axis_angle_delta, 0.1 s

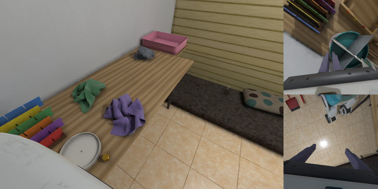R 310 -290 344, 0 0 -100, 58 81 0, 128. L -63 800 200, -1 -1 -100, -80 -60 1, 12. Base. Camera 143 38 583, 64 33 -69, 46 -89 0

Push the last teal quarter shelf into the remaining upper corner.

right position: 0.0 0.0 0.0
left rotation: -0.41 0.90 -0.15 0.1; gripper: 2.2
base: 0.0 0.0 0.0
